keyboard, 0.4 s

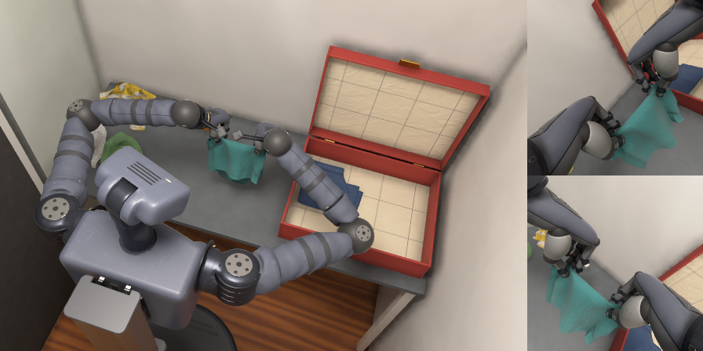R 63 1196 883, -17 98 6, 5 -5 100, 3, tips 15 36 125, 20 55 127, 3 54 126, -13 48 122, -28 49 109. L -45 1197 917, 9 100 -3, -58 3 -82, 1, tips 17 -31 123, 21 -48 125, 3 -46 125, -13 -47 121, -28 -49 109. Base. Camera 1484, 6 83 55, 100 -7 0

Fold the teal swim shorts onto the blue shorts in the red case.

R> r30 s1 x3 L> r31 x1
